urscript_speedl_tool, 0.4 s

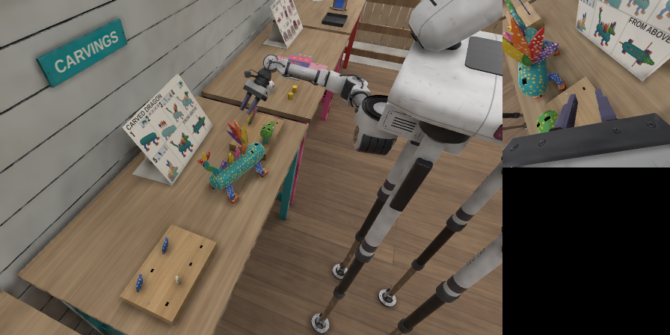R -11 763 1093, -48 74 -47, -68 2 73, 34. Base. Camera 933, 1 72 69, 100 -2 0

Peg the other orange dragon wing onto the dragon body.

speedl(in_tool([-0.104, 0.049, -0.001, 0.42, 0.01, -0.45]), a=5)
rq_move(176)
set_base([0.000, 0.000, 0.000])
